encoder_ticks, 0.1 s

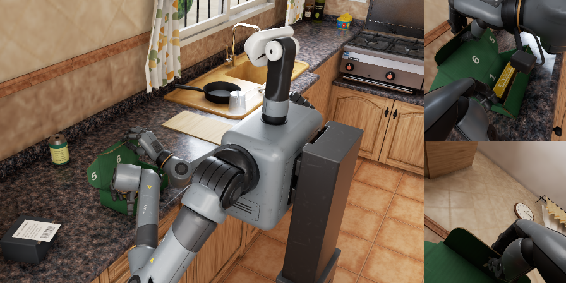R joints 34 37 -69 98 -76 -72 115, 583 -13 1113, 98 7 -21, 21 1 98, 0, tips 17 39 122, 24 53 124, 6 54 124, -13 56 120. L joints 6 43 -32 132 29 -67 19, 473 112 975, 6 -4 -100, -82 57 -7, 61, tips 17 -8 124, 27 -86 124, 6 -85 125, -16 -86 121. Torso joints 747. Base. Camera -345 917 1866, 46 -73 -50, -84 -55 4
2440,2471,1257,3162,1180,1230,3357,0,17,39,122,24,53,124,6,54,124,-13,56,120,2117,2539,1683,3552,2373,1283,2264,61,17,-8,124,27,-86,124,6,-85,125,-16,-86,121,747,0,0,2048

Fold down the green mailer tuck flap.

2440,2450,1246,3099,1153,1226,3405,0,17,41,121,24,51,123,6,53,123,-13,56,120,2121,2539,1682,3548,2378,1278,2264,60,17,-8,124,27,-83,125,6,-85,125,-16,-86,121,747,0,0,2048
